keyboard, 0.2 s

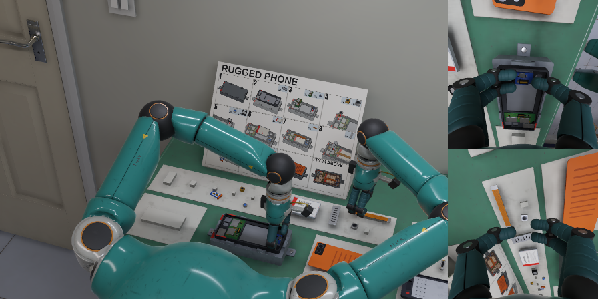R 321 1254 1264, 0 100 0, -50 -1 -86, 21, tips 0 -20 130, 12 18 131, -12 18 131. L 104 1292 1197, 0 100 1, -33 1 -94, 22, tips 0 21 130, 12 -18 130, -12 -18 131. Base. Camera 1331, -1 64 77, 100 2 0

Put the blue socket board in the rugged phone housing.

L> thumb 0 4 1 index 0 -3 0 middle 0 -3 0
